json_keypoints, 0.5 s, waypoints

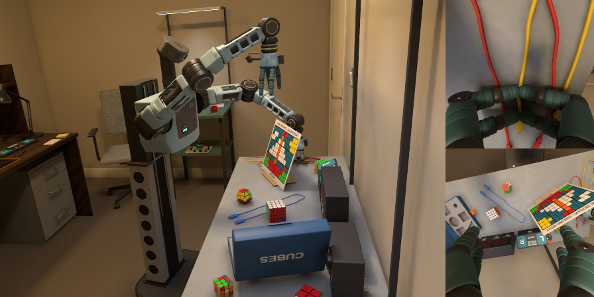R 510 -54 450, 0 0 -100, 0 100 0, 112, tips 19 -66 131, 19 66 131, -19 66 131, -19 -66 131. L 542 350 -7, 7 1 -100, -21 98 0, 0, tips 19 6 108, 19 -7 108, -19 -7 108, -19 7 107. Base. Camera 854 -1410 701, -36 88 -32, 93 35 -8
{"right": {"points": [510.4, -54.1, 569.9, 510.2, -120.2, 450.1, 510.2, 11.5, 449.8], "thumb": [18.6, -65.9, 131.2], "index": [18.6, 65.7, 131.2], "middle": [-18.6, 65.7, 131.2], "ring": [-18.6, -65.7, 131.2]}, "left": {"points": [534.4, 348.4, 112.8, 540.3, 359.8, -6.9, 544.4, 340.3, -6.9], "thumb": [18.5, 5.6, 108.4], "index": [18.6, -6.8, 108.3], "middle": [-18.6, -7.1, 107.7], "ring": [-18.6, 7.4, 107.4]}, "base": [0.0, 0.0, 0.000]}

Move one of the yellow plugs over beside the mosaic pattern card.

{"right": {"points": [511.0, -53.6, 569.9, 510.6, -119.7, 450.1, 510.7, 12.0, 449.8]}, "left": {"points": [532.7, 350.6, 131.9, 538.2, 361.8, 12.1, 542.3, 342.2, 12.2], "thumb": [18.6, 1.1, 105.4], "index": [18.6, 0.0, 103.8], "middle": [-18.6, -1.3, 103.6], "ring": [-18.6, 1.6, 103.9]}}
